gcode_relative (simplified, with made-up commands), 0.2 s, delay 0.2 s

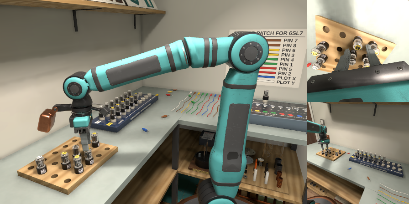R 556 52 104, 0 0 -100, -24 97 0, 42. Base. Camera 227 745 514, 11 -94 -33, -99 -11 -2

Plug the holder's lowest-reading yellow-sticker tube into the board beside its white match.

G91 G1 X-0.2 Y0.5 Z-9.0
